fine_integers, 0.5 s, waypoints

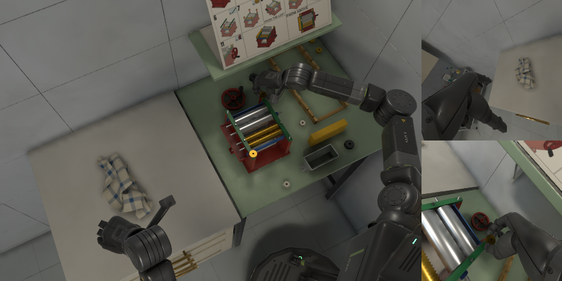R 502 -512 146, 1 1 -100, 97 -22 0, 17, tips 14 31 124, 23 61 125, 6 64 126, -10 40 62, -21 40 55. L 596 152 387, 0 0 -100, -100 0 0, 96, tips 15 12 123, 21 -106 124, 4 -106 125, -13 -107 122, -28 -104 102. Base. Camera 310 200 1329, 22 -36 -91, -89 -45 -3
50230,-51153,14632,-24547,-19560,-158,1691,1409,3087,12425,2328,6137,12482,643,6419,12554,-954,4026,6163,-2062,3953,5534,59570,15190,38720,22213,-22208,-37,9600,1505,1200,12308,2111,-10565,12424,395,-10618,12530,-1256,-10690,12154,-2814,-10437,10222,0,0,0

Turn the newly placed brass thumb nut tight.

50408,-51189,14651,-29067,-11920,-88,73,2027,6593,10805,2115,4679,11901,494,4472,11561,-945,4113,5744,-2105,4061,5164,59600,15201,38705,22206,-22204,-52,9600,1503,1195,12310,2112,-10563,12425,394,-10616,12531,-1257,-10692,12153,-2815,-10436,10223,15,-11,-3
